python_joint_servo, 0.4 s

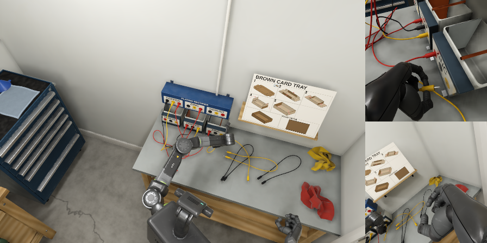R joints 147 89 -97 124 -77 55 -93, 425 -263 370, 31 85 -42, 94 -35 -1, 9, tips 17 29 106, 18 64 108, 6 43 74, -10 40 66, -22 39 59. L joints 108 25 -117 56 -98 88 -13, 675 323 35, 49 3 -87, 54 -79 27, 1, tips 17 -35 106, 22 -56 108, 7 -45 63, -10 -43 56, -22 -42 51. Torso joints 197. Base. Camera -148 -253 1602, 38 45 -81, 75 -66 -1
right.servo_j([2.565, 1.561, -1.687, 2.158, -1.350, 0.955, -1.617])
right.gripper.move(0.009)
right.move_thumb(0.017, 0.029, 0.106)
right.move_index(0.018, 0.064, 0.108)
right.move_middle(0.006, 0.043, 0.074)
right.move_ring(-0.010, 0.040, 0.066)
right.move_little(-0.022, 0.039, 0.059)
left.servo_j([1.881, 0.431, -2.034, 0.980, -1.712, 1.540, -0.233])
left.gripper.move(0.001)
left.move_thumb(0.017, -0.035, 0.106)
left.move_index(0.022, -0.056, 0.108)
left.move_middle(0.007, -0.045, 0.063)
left.move_ring(-0.010, -0.043, 0.056)
left.move_little(-0.022, -0.042, 0.051)
torso.move(0.197)
base.move(0.000, 0.000, 0.000)

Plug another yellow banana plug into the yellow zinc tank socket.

right.move_index(0.018, 0.065, 0.108)
right.move_middle(0.006, 0.044, 0.074)
left.servo_j([1.881, 0.431, -2.035, 0.982, -1.713, 1.540, -0.232])
left.gripper.move(0.000)
left.move_thumb(0.019, -0.042, 0.103)
left.move_index(0.020, -0.048, 0.103)
left.move_middle(0.007, -0.046, 0.063)
left.move_little(-0.021, -0.041, 0.051)
